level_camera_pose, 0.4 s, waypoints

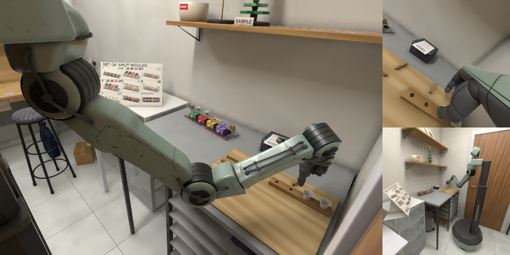R 421 493 561, 4 100 4, 70 -5 71, 26, tips 19 25 149, 20 87 150, 8 52 89, -13 48 80. Base. Camera 594, 2 48 88, 100 -3 0
R605623390504600504570495571026t500500500i500500500m500500500r500500500 B500500500

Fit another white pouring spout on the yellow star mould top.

R609626383504600504570494572026
